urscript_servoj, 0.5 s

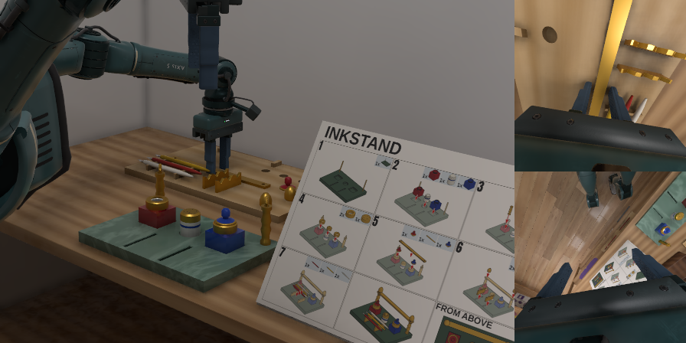R joints 147 33 -105 103 -41 98 -114, 332 -117 401, 0 0 -100, 0 100 0, 110. L joints 77 68 -89 50 -87 78 -68, 454 621 31, 0 0 -100, -76 -65 0, 32. Torso joints 375. Base. Camera 213 -1132 613, 17 93 -32, 98 -17 3
servoj([2.5644, 0.5786, -1.8400, 1.7922, -0.7120, 1.7070, -1.9839]) # right
rq_move(0) # right
servoj([1.3385, 1.1897, -1.5508, 0.8810, -1.5164, 1.3623, -1.1797]) # left
rq_move(180) # left
set_torso([0.375])
set_base([0.000, 0.000, 0.0000])

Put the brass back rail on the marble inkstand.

servoj([1.3326, 1.1788, -1.5537, 0.8692, -1.5203, 1.3576, -1.1806]) # left
rq_move(254) # left
